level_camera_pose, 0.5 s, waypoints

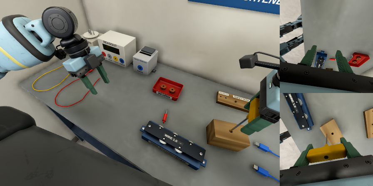R 289 296 167, -2 100 -1, 56 2 83, 75. L -143 326 314, 28 94 -18, 51 1 86, 54. Base. Camera 484, 0 76 65, 100 0 0
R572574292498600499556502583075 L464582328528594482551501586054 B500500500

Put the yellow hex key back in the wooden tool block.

R578575295499600499527501596064 L464581328528594482551501586054
